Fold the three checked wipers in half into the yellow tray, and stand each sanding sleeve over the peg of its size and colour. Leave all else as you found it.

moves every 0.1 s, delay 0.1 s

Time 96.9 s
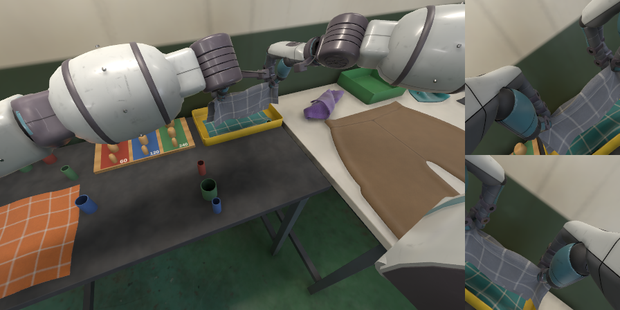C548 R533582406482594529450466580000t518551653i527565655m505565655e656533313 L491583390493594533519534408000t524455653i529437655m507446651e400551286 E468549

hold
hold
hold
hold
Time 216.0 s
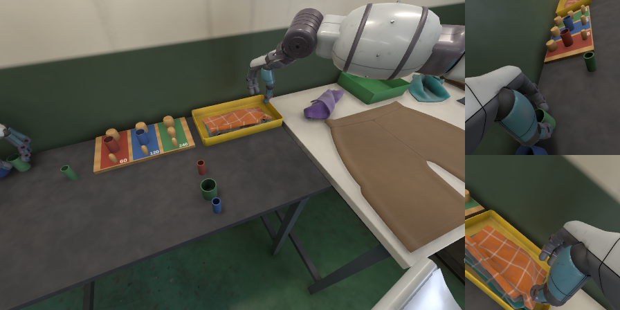C548 R526598413500600500447500585052t521522653i530594654m506594654e639538332 L334615350500600500441500419024t522465653i530422655m506419654e357557227 E468549

L514472504501502499500
L524475506501502499500
L533480508500502499500e498492499
L537485510500503499500e500494501
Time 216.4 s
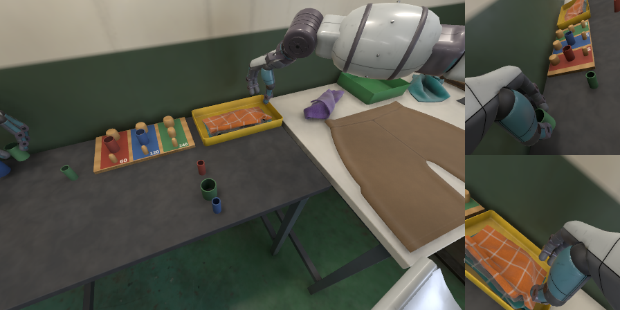C548 R526598413500600500447500585052t521522653i530594654m506594654e639538332 L343604353501600501439502421024t522465653i530422655m506419654e356554227 E468549

L539487511501503499500e500495502
L540490510
L540491509500502499500
L541492510
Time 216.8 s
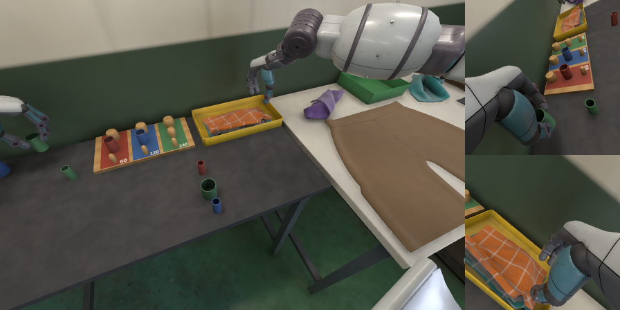C548 R526598413500600500447500585052t521522653i530594654m506594654e639538332 L360599357502600502436503423024t522465653i530422655m506419654e356552228 E468549

L541494510500502500500
L541495510500502500500e503497509
L541495511500502499500e504496510
L540496512500502499500e505498512
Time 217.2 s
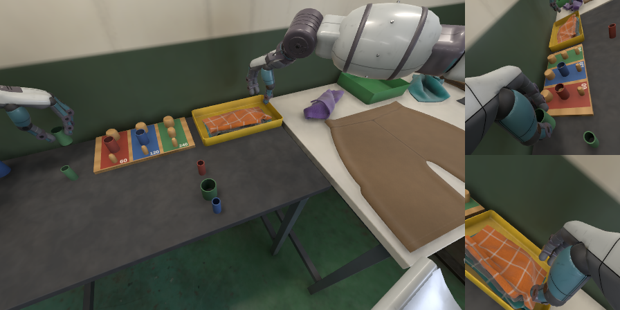C548 R526599413500600500447500585052t521522653i530594654m506594654e639538332 L378597362502600502434502425024t522465653i530422655m506419654e357552232 E468549

L540498512e506500514
L540500513500501500500e507501515
L541500514501502500500e508501517
L541501514e508500517
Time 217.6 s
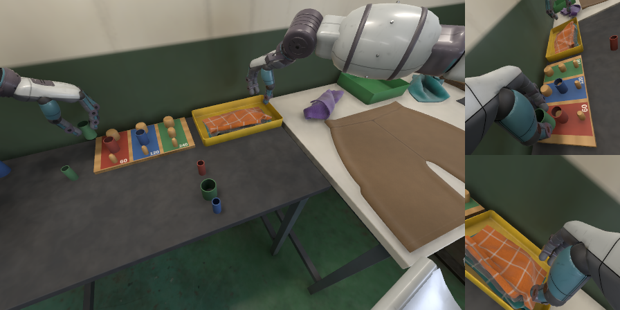C548 R526599413500600500447500585052t521522653i530594654m506594654e639539332 L395597368502600502432502426024t522465653i530422655m506419654e360552238 E468549

L540499514500501499500
L539499514500501499500
L540500514
L540501514500501500500e512498520
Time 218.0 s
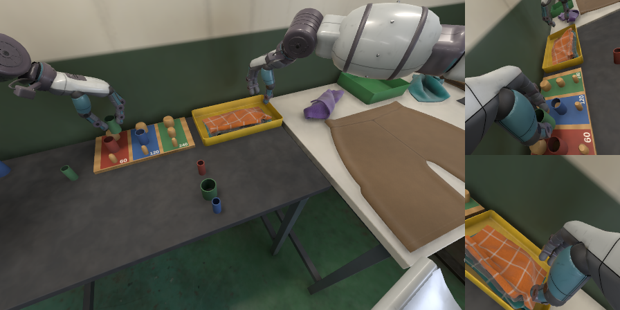C548 R526598413500600500447500585052t521522653i530594654m506594654e639538332 L412597374502600501431503427024t522465653i530422655m506419654e365552247 E468549

L540500514500502500500e513497521
L540499514e514498522
L540501514501501500500e515501522
L539501515501501500500e516500522
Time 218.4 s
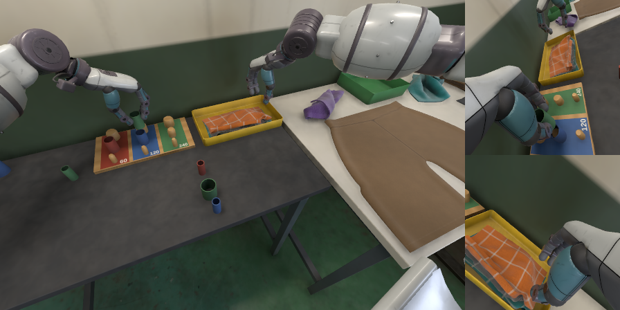C548 R526599413500600500447500585052t521522653i530594654m506594654e639538332 L429597380502600501430502429024t522465653i530422655m506419654e371551256 E468549

L538503514e517500523
L532510512500502500500e515504517
L525517509
L517518506
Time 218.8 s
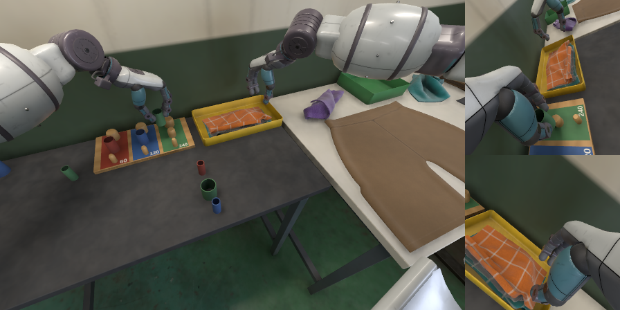C548 R526599413500600500447500585052t521522653i530594654m506594654e639538332 L443601386502600501428502430024t522465653i530422655m506419654e377553265 E468549

L511514504
L505507502
hold
hold
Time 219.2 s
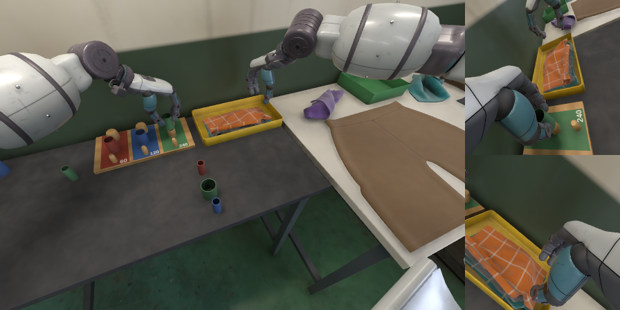C548 R526599413500600500447500585052t521522653i530594654m506594654e639538332 L446605387502600501428502430024t522465653i530422655m506419654e379555266 E468549

hold
L500501500501501499500
L500502500
L499503500
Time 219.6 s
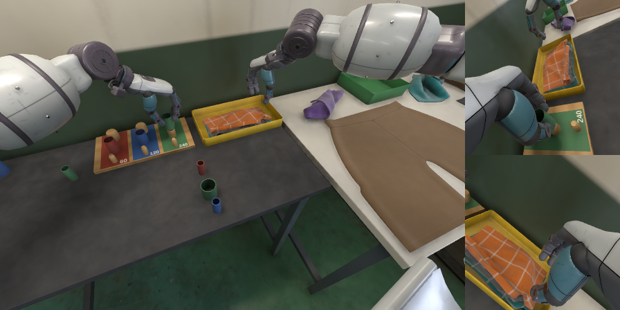C548 R526599413500600500447500585052t521522653i530594654m506594654e639538332 L446605387503600502428503431024t522465653i530422655m506419654e379556266 E468549

L499503500t502491499m500503499
L500504500
L500505500
L500506500
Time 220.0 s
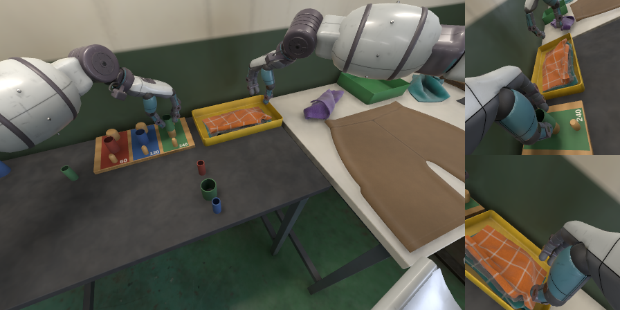C548 R526599413500600500447500585052t521522653i530594654m506594654e639538332 L446607387503600502428503431024t522465654i530422655m506419654e379557266 E468549

L500507500
L500507500
L500508500
L501508500
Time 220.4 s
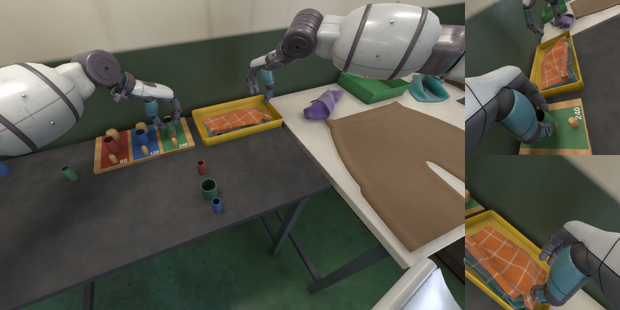C548 R526599413500600500447500585052t521522653i530594654m506594654e639538332 L446610387503600502428504431024t522465654i530422655m506419654e379559266 E468549

L501508499
L500508499e500500500
L500508500
L500504500
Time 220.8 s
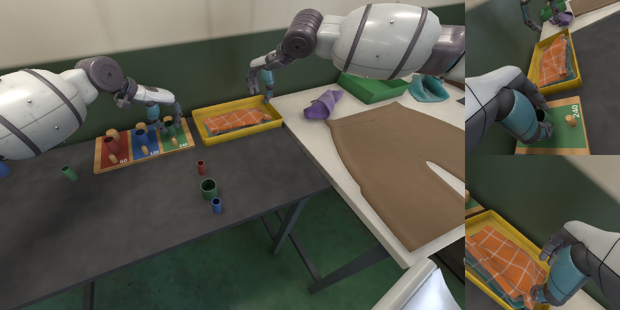C548 R526599413500600500447500585052t521522653i530594654m506594654e639538332 L446613387503600502428504431024t522465654i530422655m506420654e380559266 E468549

hold
hold
hold
Lt501495499i500503499m500501500
Lt500501500i500501500m500501500
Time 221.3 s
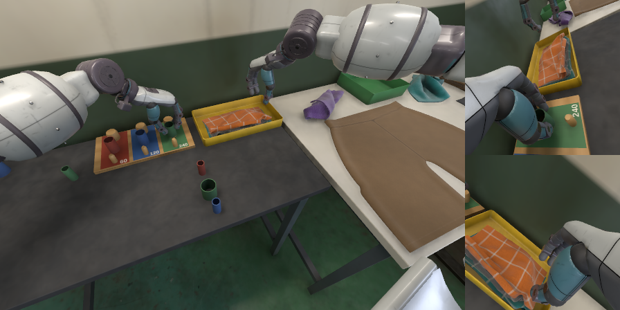C548 R526599413500600500447500585052t521522653i530594654m506594654e639539332 L446614387503600502428504431024t522465654i530422655m506420654e380560265 E468549

Li500499500m500499500
Lt500501500
Li500499500m500498500
Lt500501500i500499500
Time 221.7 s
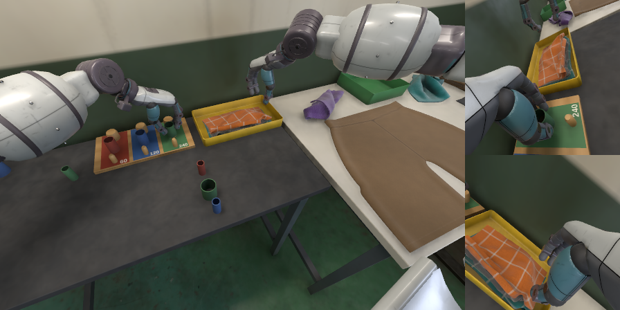C548 R526599413500600500447500585052t521522653i530594654m506594654e639539332 L446614387503600502428504431027t522467654i530420655m506418654e379560265 E468549

Lt500505500i500495500m500495500
Lt500508500i500489500m500492500
Lt500508500i500489500m500490500
Lm500494500
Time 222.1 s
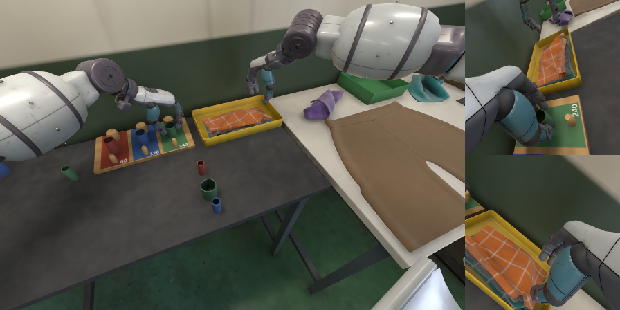C548 R526599413500600500447500585052t521522653i530594654m506594654e639539332 L446614387503600502428504431040t522472654i530413655m506412654e379560265 E468549

Lm500498500
hold
hold
Lt499500499
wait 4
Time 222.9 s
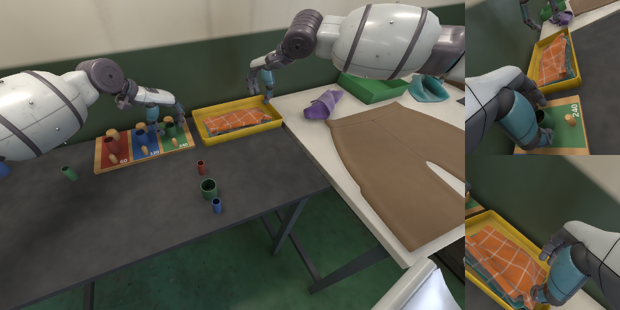C548 R526599413500600500447500585052t521522653i530594654m506594654e639539332 L446614387503600502428504431047t521476653i530408655m506408654e380560265 E468549

L500490500
L500480500
L500475500
L500478500
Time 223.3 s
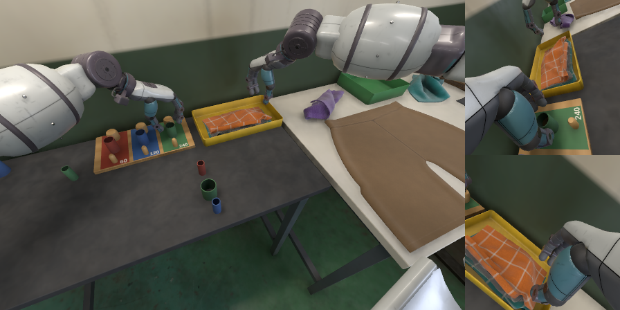C548 R526599413500600500447500585052t521522653i530594654m506594654e639539332 L446607387503600502428504431047t521476653i530408655m506408654e379557266 E468549

L499486501
L499495500
hold
L500500500
L499500500t500502500i500499499m500499500
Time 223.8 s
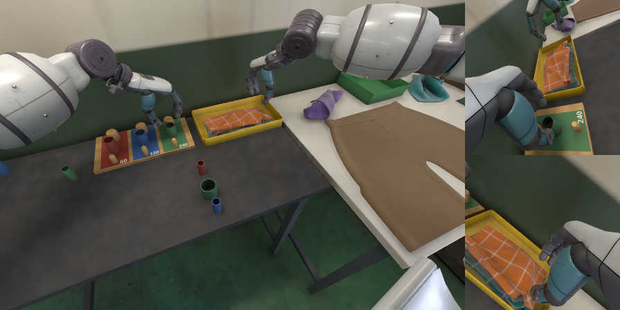C548 R526599413500600500447500585052t521522653i530594654m506594654e639538332 L446603387503600502428504431047t521476653i530408655m506408654e379555266 E468549

L491498497t500505500i500495499m500495500
L481497493500500501500e490493491
L472495490500500502500t500504500m500496500
L466493487501500503500
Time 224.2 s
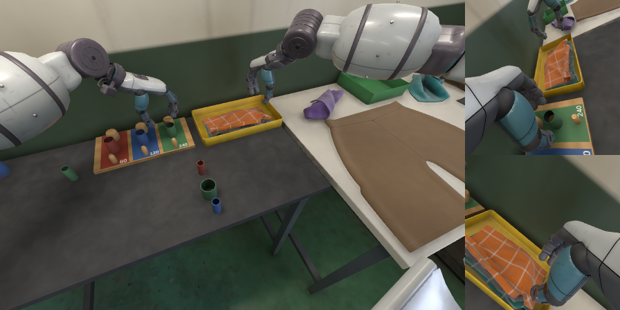C548 R526599413500600500447500585052t521522653i530594654m506594654e639538332 L439602384501600502428502431057t521480653i530403654m506403655e375553262 E468549

L460493485501500503500
L457494484501500503500
L456496485e483495477
L456498485501501502500e484495477
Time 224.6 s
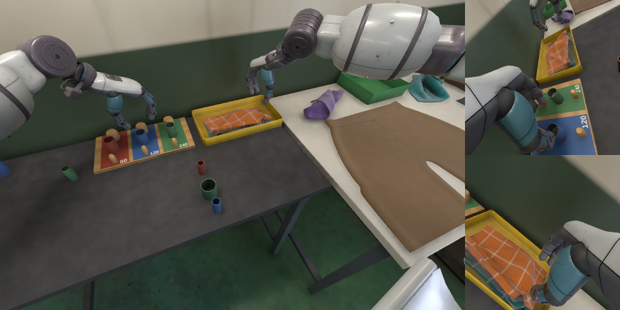C548 R526598413500600500447500585052t521522653i530594654m506594654e639538332 L421599378497600504428501431058t521481653i530403654m506403655e368552252 E468549

L455500485501501503500e485498476
L456501484501501502500e486500475
L455501484502502502500
L455500484502502502500
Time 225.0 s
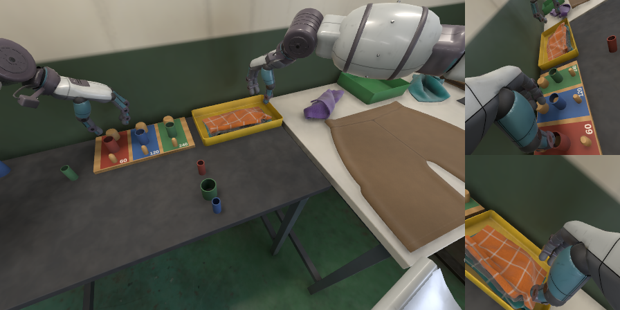C548 R526598413500600500447500585052t521522653i530594654m506594654e639538332 L402599371494600507426501433058t521481653i530403654m506403655e362552241 E468549

L455501485501501502500
L455501485501501502500e491499480
L456502485502502502500e491498480
L456501485502502502500e492499481
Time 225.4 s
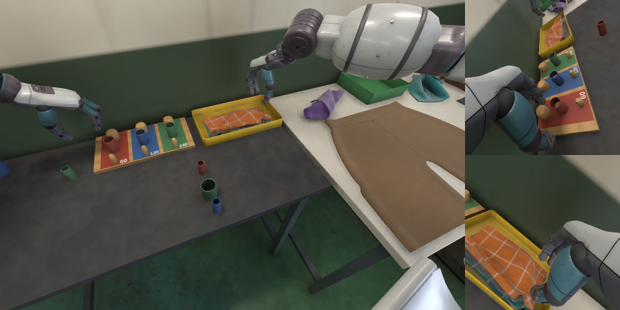C548 R526599413500600500447500585052t521522653i530594654m506594654e639538332 L383600364492599510425501434058t521481653i530403654m506403655e357552232 E468549

L455502485501501502500e494502484
L455501486502501502500e494500485
L455502486502502502500e495500486
L454502486502502502500e496500488
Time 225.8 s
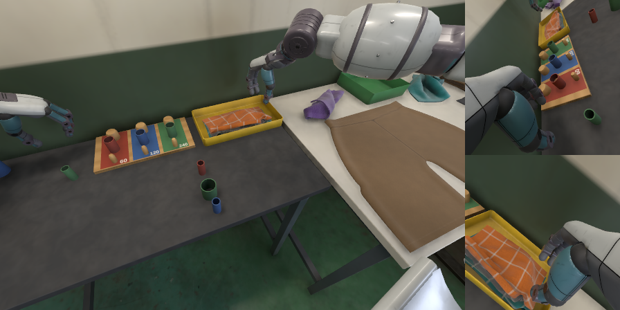C548 R526598413500600500447500585052t521522653i530594654m506594654e639538332 L363600357490599513423501436058t521481653i530403654m506403655e355553225 E468549

L455502486502501502500e496499490
L455504486501501502500
L454504487501501502500
L455503488502502502500
